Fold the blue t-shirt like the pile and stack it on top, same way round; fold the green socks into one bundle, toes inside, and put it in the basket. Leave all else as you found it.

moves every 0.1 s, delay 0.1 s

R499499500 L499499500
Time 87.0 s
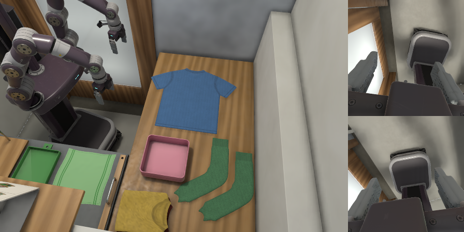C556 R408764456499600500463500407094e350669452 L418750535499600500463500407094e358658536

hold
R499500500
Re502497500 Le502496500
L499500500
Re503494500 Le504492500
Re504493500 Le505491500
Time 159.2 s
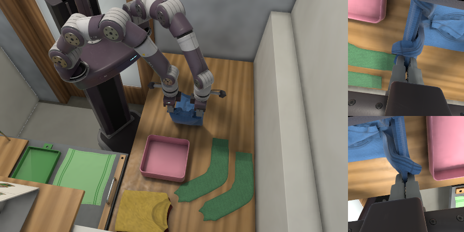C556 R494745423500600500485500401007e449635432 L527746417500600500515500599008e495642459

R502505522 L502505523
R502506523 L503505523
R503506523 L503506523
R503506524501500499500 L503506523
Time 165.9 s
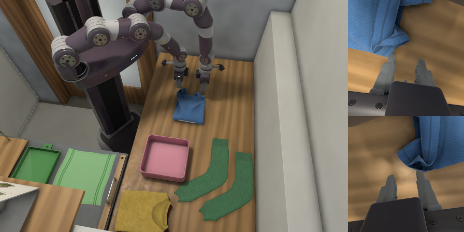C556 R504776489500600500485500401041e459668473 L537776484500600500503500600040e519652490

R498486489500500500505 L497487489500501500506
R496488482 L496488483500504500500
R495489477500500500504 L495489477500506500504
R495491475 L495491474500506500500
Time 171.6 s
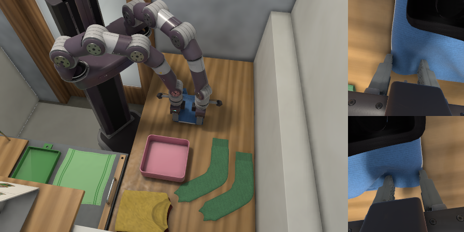C556 R499788441500600500485500401044e463671443 L531788437500600500515500599042e507669460

L499500500
hold
hold
L499500500500500500503
hold
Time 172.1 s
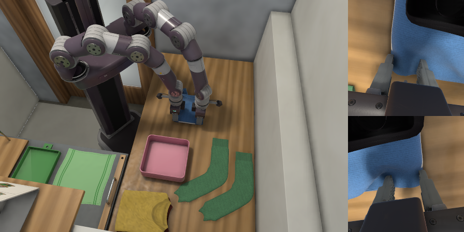C556 R499788441500600500485500401044e463671443 L531788437500600500515500599042e507669460

L499500500500500500497
hold
hold
L499499500
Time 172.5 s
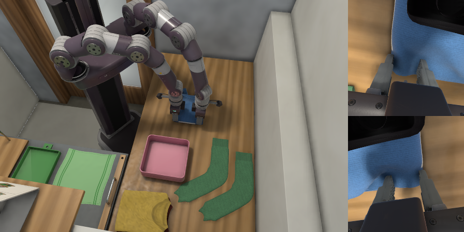C556 R499788441500600500485500401044e463671443 L531788437500600500515500599042e507670460

hold
R499500500 L499500500
R499502500 L499502500500500499503
L499502500
R499501500 L499501500500500500497
hold
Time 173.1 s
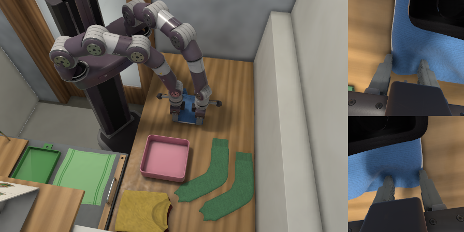C556 R499789441500600500485500401044e463671443 L531789437500600500515500599045e507670460

L499501501
hold
hold
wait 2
R499501500 L499501500500500500503
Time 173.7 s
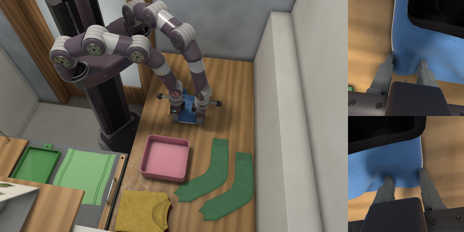C556 R499789441500600500485500401044e463671443 L531789437500600500515500599042e507670460

hold
R499501500 L499501500499500500497
hold
L499501501
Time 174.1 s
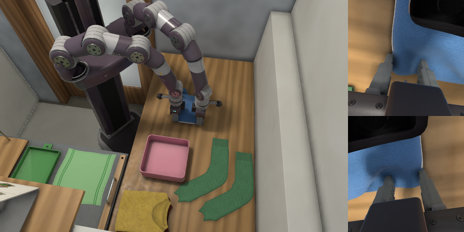C556 R499789441500600500485500401044e463671443 L531789437500600500515500599043e507670460

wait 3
R499502500 L499502500
L499502500500500500503
L499502500
hold
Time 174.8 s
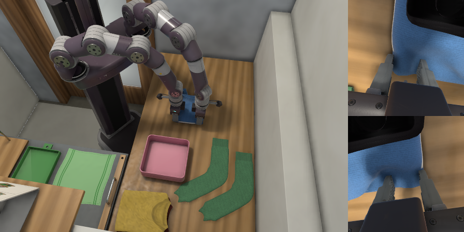C556 R499789441500600500485500401044e463672443 L531789437500600500515500599045e507670460

L499502501500501500497
hold
hold
hold
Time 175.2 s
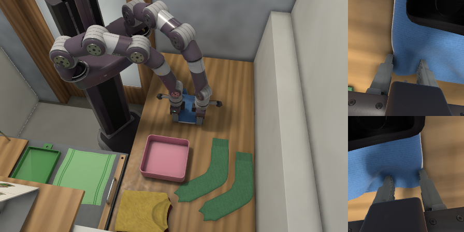C556 R499789441500600500485500401044e463672443 L531789437500600501515499599042e507670460

hold
R499502499 L498502499
R498502498500500500495 L498502498499500500497
R498501498
R498501497500500500493 L498502498499500500490
R498501497 L498502497
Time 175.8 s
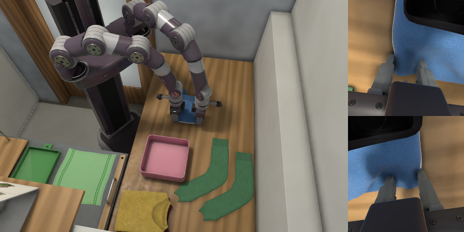C556 R499789441501600500485500401034e463672443 L531789436500600500515500599033e507670460

R498501497500500500494 L498502497500500500495
R498501497 L498502497
R498501497499501501493 L498502497499500500493
R498501497
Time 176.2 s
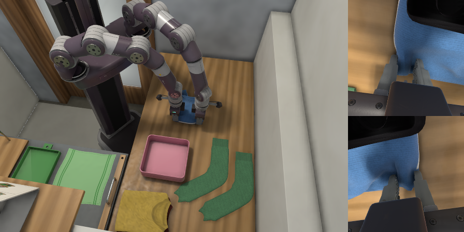C556 R499789440501600500485500401022e463671442 L530789435500600501515499599023e507671459

R498502497500500500494 L499502498499500500494
R498502496 L498502497
R498501496500500500493 L498502497500500500492
L498502497
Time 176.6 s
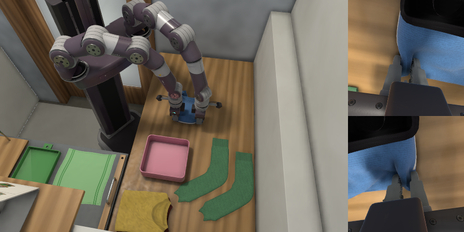C556 R499789439501600500485500401013e463671441 L530789434500600500515500599013e506671459

R498502497500500501495 L499502498500500499494
L499502498
R497502497 L499502498
L499502498
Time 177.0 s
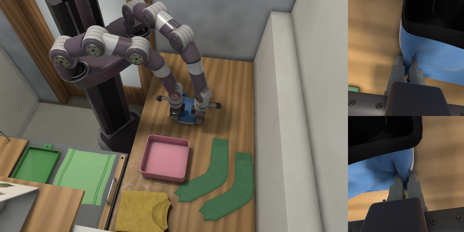C556 R499789438500600500485500401011e463671441 L530789434500600501515499599011e506671459

R498502498500500500495 L499502499499500500495
L499502499
R498502500499500500495 L499502499500500500495
R498502500499500501495 L499502499500500500495
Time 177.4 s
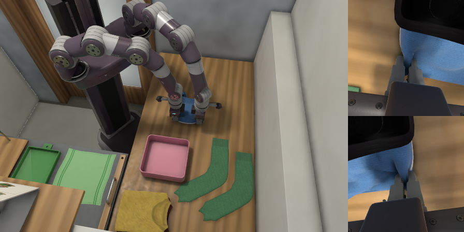C556 R499789438501600500485500401009e463671440 L530789433500600500515500599009e506671459

R498501499500500501495 L499502500499500500495
hold
R498502500
hold
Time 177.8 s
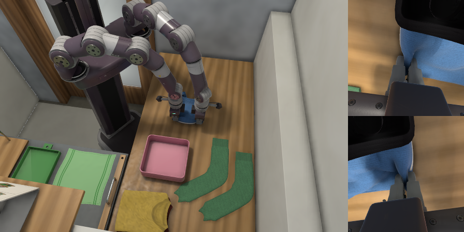C556 R499789438500600500485500401009e463671440 L530789433500600500515500599009e506671459

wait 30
R498498500 L499499499
R498495500 L499496499
R498492500 L499493499
R498489500 L499489500
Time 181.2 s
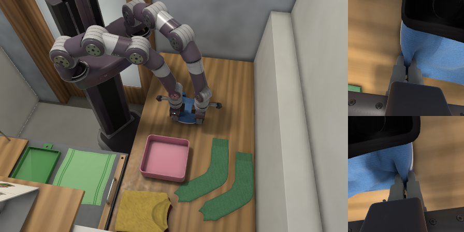C556 R499788438500600500485500401009e463670441 L530788433500600500515500599008e506670459

R499486500 L499485501
R498483501 L499483502
R499480502 L499480502
R499478503 L499478503
